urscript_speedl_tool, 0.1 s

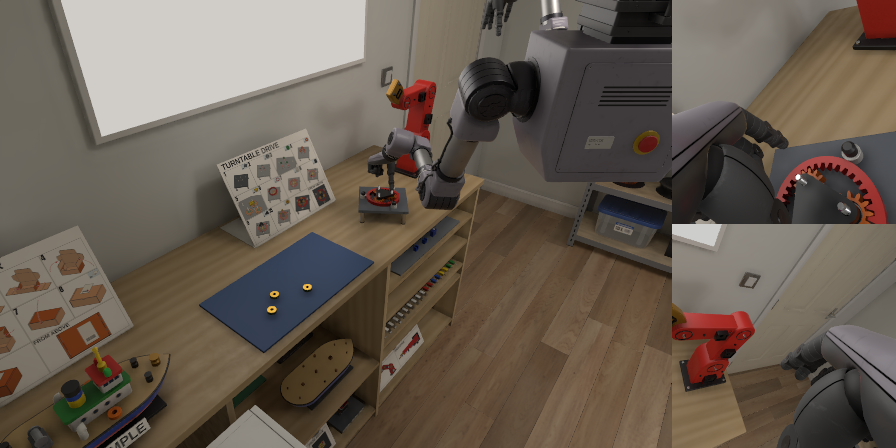R 488 247 1496, 0 100 0, -1 0 100, 96, tips 15 -12 123, 26 105 124, 5 106 125, -16 106 122, -40 102 103. L 173 758 1460, 0 100 0, 46 0 -89, 69, tips 15 11 123, 26 -102 126, 5 -43 74, -11 -40 66, -27 -37 59. Base. Camera 891, 0 54 84, 100 0 0

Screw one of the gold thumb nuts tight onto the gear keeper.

speedl(in_tool([0.000, 0.000, 0.000, 0.00, 0.00, 0.00]), a=5) # right
rq_move(0) # right
set_thumb([0.000, 0.000, 0.000]) # right
set_index([0.000, 0.000, 0.000]) # right
set_middle([0.000, 0.000, 0.000]) # right
set_ring([0.000, 0.000, 0.000]) # right
set_little([0.000, 0.000, 0.000]) # right
speedl(in_tool([-0.152, 0.094, 0.001, 0.00, 0.00, -0.36]), a=5) # left
rq_move(106) # left
set_thumb([0.002, -0.038, 0.002]) # left
set_index([-0.002, 0.030, 0.004]) # left
set_middle([0.000, 0.000, 0.000]) # left
set_ring([0.000, 0.000, 0.000]) # left
set_little([0.000, 0.000, 0.000]) # left
set_base([0.000, 0.000, 0.00])
